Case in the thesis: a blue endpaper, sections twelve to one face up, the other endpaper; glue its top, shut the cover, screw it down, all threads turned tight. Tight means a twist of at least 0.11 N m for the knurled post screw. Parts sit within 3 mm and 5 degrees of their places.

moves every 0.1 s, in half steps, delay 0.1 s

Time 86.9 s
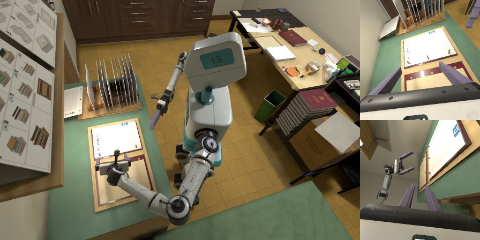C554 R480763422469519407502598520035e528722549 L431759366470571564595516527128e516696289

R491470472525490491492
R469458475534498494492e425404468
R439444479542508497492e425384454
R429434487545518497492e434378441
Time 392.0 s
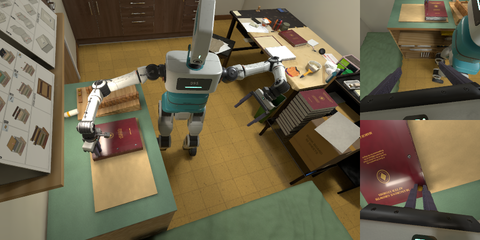C554 R407774379501600500477500403017e405717454 L613725429443580482457490590128e670689512

R499496499500610503500
R499496499500610500500
R499496499500602500500
R499496499500564500500e499494501
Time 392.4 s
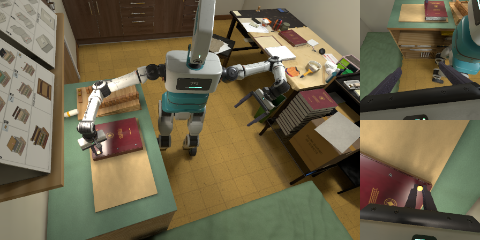C554 R407774379500600500413500451017e406718454 L613725429443580482457490590128e670688512

R499496501500524500500
hold
hold
R500496500500500500510
hold
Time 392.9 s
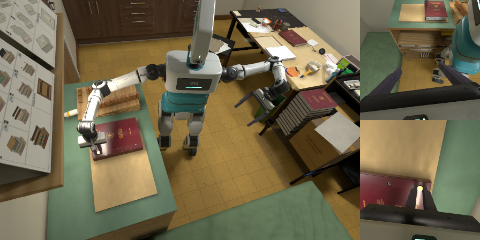C554 R407774379500600500405500468017e405717454 L613725429443580482457490590128e670688512

hold
R499498501500498500500
R500502500500492500500
R501502501500454500500
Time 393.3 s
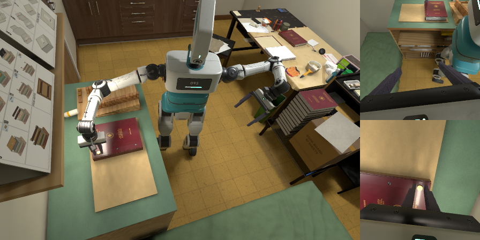C554 R407773379500600500405500468027e405717454 L613725429443580482457490590128e670688512

R501502501500412500500
R500502500500394500500
R500502500500390500500
R500500500500390500500
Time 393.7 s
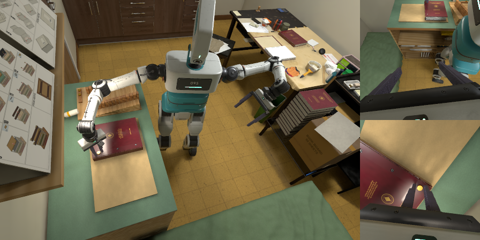C554 R407774379500600500436500424027e405717454 L613725429443580482457490590128e670688512

R500500500500390500500
R500500500500390500500
R500500500500390500500
R500500500500390500500
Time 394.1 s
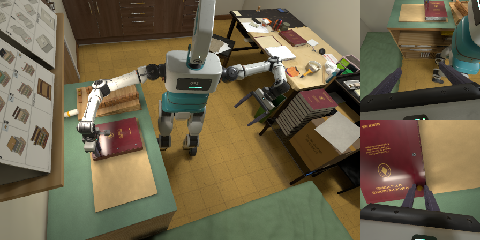C554 R407774379500600500513500401027e405717454 L613725429443580482457490590128e670688512

R500500500500390500500
R500500500500390500500
R500502500500390500500
R500502500500390500500
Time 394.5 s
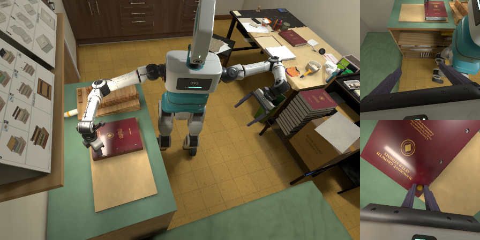C554 R407774379501600500582499443027e405716454 L613725429443580482457490590128e670688512

R500500500500390500500e499492501
R500500500499390501500
R500500500499390501500
R500502500501390501500
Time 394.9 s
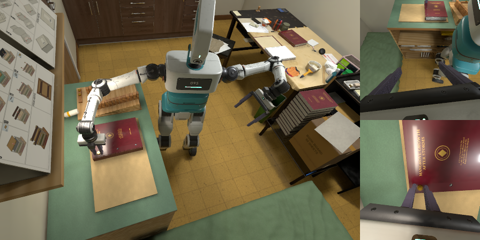C554 R407774379500600500597500523027e405715454 L613725429443580482457490590128e670688512

R500500500501390501500
R500500500500390500500
R500498500500390500500
R500500500500390500500
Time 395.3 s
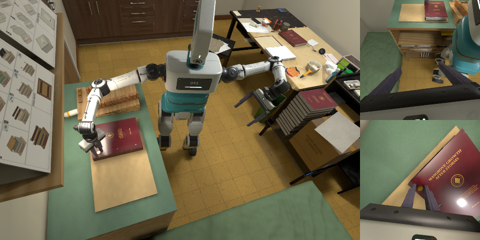C554 R407774379500600500549500587027e405715454 L613725429443580482457490590128e670688512

R500500500500390500500
R500500500500390500500
R500500500500390500500
R500500500500390500500
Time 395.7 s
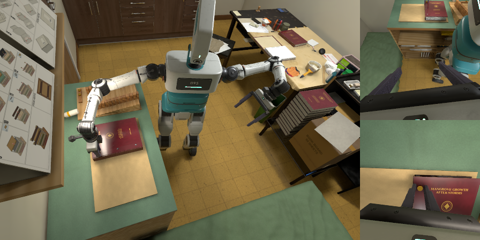C554 R407774379500600500468500595027e405715454 L613725429443580482457490590128e670688512

R500500500500390500500
R500500500500390500500e497490503
R500500500500398500500
R500498500500436500500
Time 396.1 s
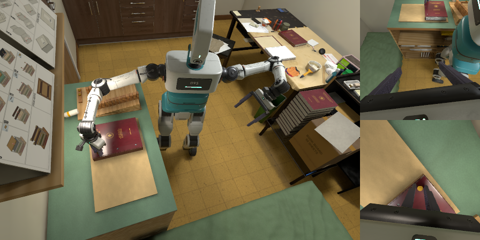C554 R407774379499600500408499540027e405714454 L613725429443580482457490590128e670688512

hold
hold
R500500500500500500473
hold
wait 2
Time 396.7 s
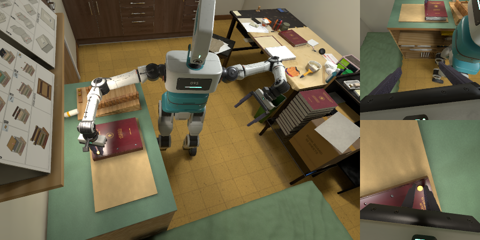C554 R407774379499600500401499512027e404713454 L613725429443580482457490590128e670688512

hold
hold
R500500500501508499500
R500500500500546497500
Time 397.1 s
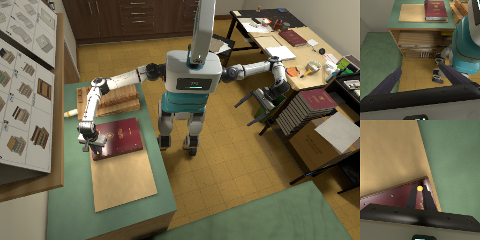C554 R407774379499600500401499513017e404713454 L613725429443580482457490590128e670688512

R500498500499588499500
R500498500500606500500
R500498500500610500500
R500498500500610500500
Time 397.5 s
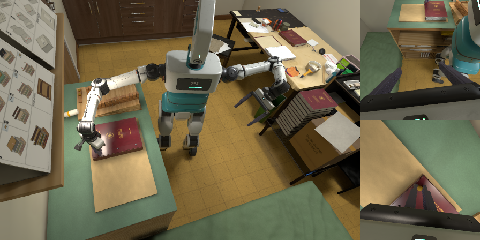C554 R407774379500600500422500562017e405714454 L613725429443580482457490590128e670688512

R500498500500610500500
R501496499500610500500
R501496499500610500500
R501496499500610500500
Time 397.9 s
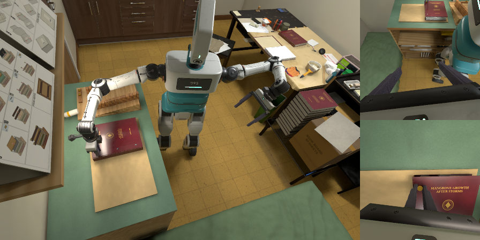C554 R407774380500600500494500600017e405715454 L613725429443580482457490590128e670688512

R501498499500610500500
R501496499500610500500e500496497
R500496497500610500500
R500496497500610500500
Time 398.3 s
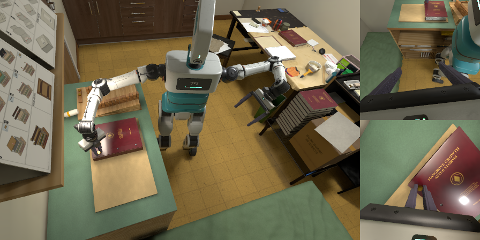C554 R407774380500600500570500572017e405715454 L613725429443580482457490590128e670688512

R500498497500610500500
R500496497500610500500
R500496497499610499500
R500496497497610500500
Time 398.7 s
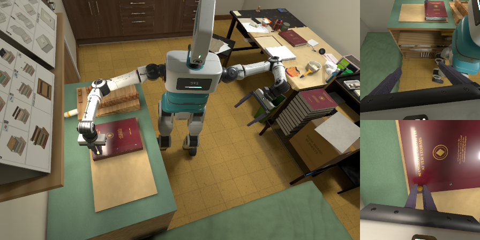C554 R407774380500600501600500497017e405716454 L613725429443580482457490590128e670688512

R500498497499610501500
R500496497500610500500
R500496497500610500500e500496500
R499498499499610501500
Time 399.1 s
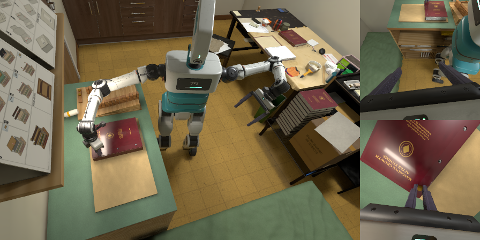C554 R407774380501600501565500424017e405717454 L613725429443580482457490590128e670688512

R499498499499610501500
R499496499499612501500
R499496499500612500500
R499496499500610500500
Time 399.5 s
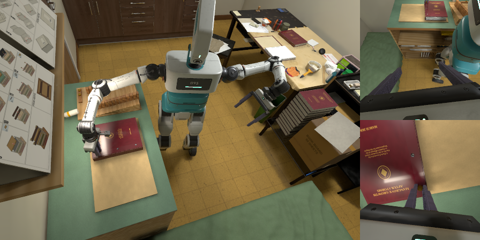C554 R407774379500600500487500401017e405717454 L613725429443580482457490590128e670688512

R499498499500610500500
R499498499500610500500
R499496499500602500500
R499496499500564500500
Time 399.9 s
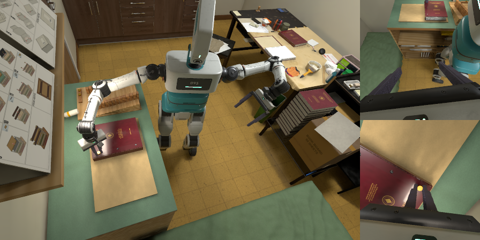C554 R407774379500600500418500443017e405718454 L613725429443580482457490590128e670688512

hold
R500496500500504500500
hold
hold
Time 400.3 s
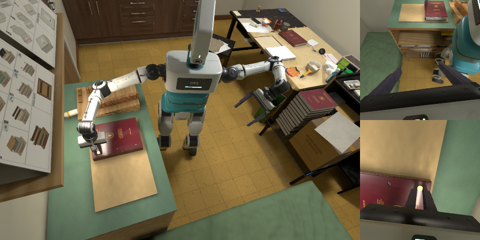C554 R407774379500600500405500468017e406718454 L613725429443580482457490590128e670688512

R500496500500500500510
hold
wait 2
R500498500
hold
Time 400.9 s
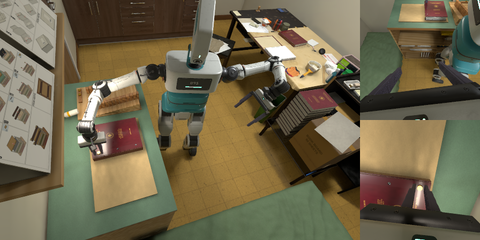C554 R407773379500600500405500468027e406718454 L613725429443580482457490590128e670688512

R500502500500492500500
R500502500500452500500
R501502501500412500500
R500500500500394500500e497490500
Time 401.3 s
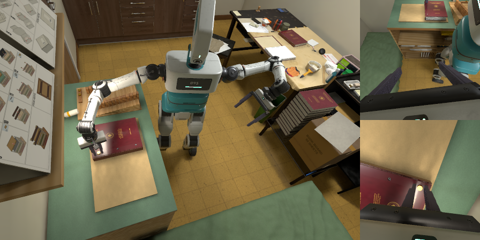C554 R407774379500600500416500446027e406718454 L613725429443580482457490590128e670688512

R500500500500390500500
R500500500500390500500
R500500500500390500500
R499500501500390500500
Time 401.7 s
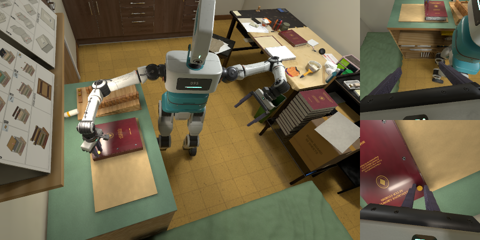C554 R407774379500600500483500402027e405717454 L613725429443580482457490590128e670688512

R499500501500390500500
R500500500500390500500
R500500500500390500500
R500502500500390500500
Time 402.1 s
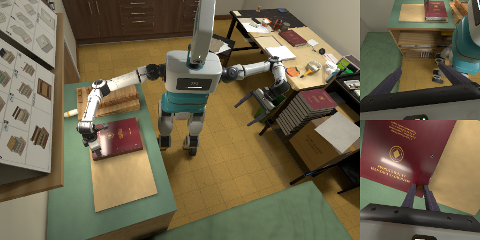C554 R407774379500600500561500421027e405716454 L613725429443580482457490590128e670688512

R500502500500390500500
R500500500500390500500
R500500500500390500500
R500500500500390500500e499492501
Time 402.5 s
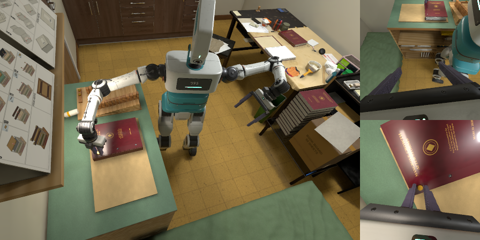C554 R407774379500600500600500492027e405716454 L613725429443580482457490590128e670688512

R500500500500390500500
R500500500499390501500
R500502500499390501500
R500500500500390500500
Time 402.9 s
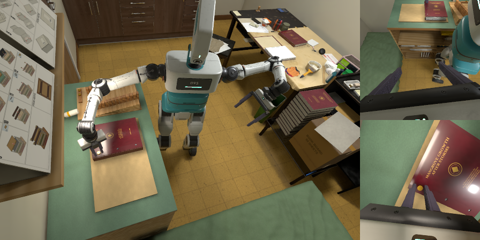C554 R407774379500600500573500568027e405715454 L613725429443580482457490590128e670688512

R500500500500390500500
R500500500500390500500
R500500500500390500500
R500500500500390500500
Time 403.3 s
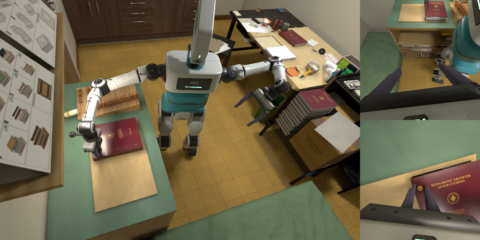C554 R407774379500600500498500600027e405715454 L613725429443580482457490590128e670688512

R500500500500390500500
R500498500500390500500
R500500500500390500500
R500500500500390500500
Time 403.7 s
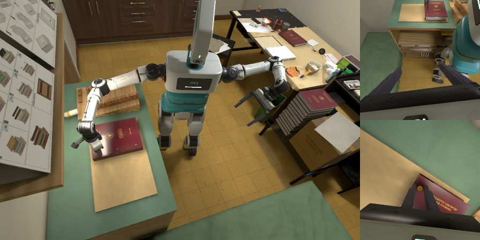C554 R407774379500600500425500566027e405715454 L613725429443580482457490590128e670688512

R500500500500398500500e497490503
R500500500500438500500
R500498500500478500500
hold
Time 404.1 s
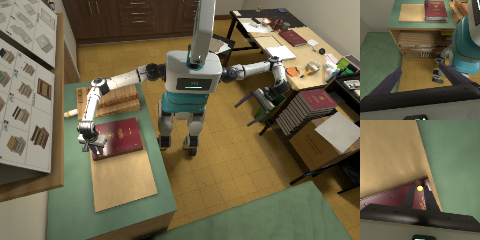C554 R407774379500600500401500513027e405714454 L613725429443580482457490590128e670688512

R499500499499500499473
hold
R500500500
hold
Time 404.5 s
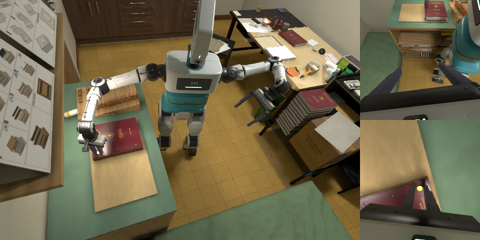C554 R407774379500600500401500512019e404713454 L613725429443580482457490590128e670688512

hold
hold
R500500500501508501500
R500500500501546501500
R500498500500588500500
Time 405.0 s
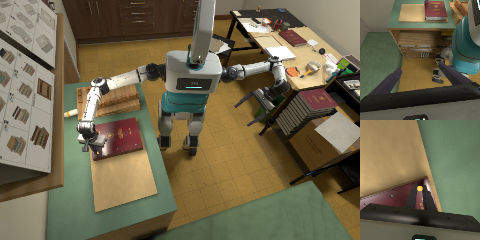C554 R407774379500600500401500515018e404714454 L613725429443580482457490590128e670688512

R500498500499606501500
R500496500500610500500
R500496500500612500500
R500496500500612500500
